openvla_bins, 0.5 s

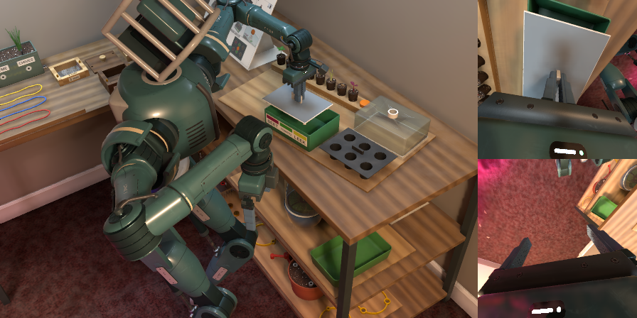R 44 104 1207, 7 74 67, 31 -66 69, 110. L 200 -205 1772, 8 74 67, -74 50 -46, 7. Base. Camera 1191, -7 -74 -67

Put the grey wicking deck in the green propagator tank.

128 128 128 128 128 128 255 138 147 133 128 127 129 11 128 128 128
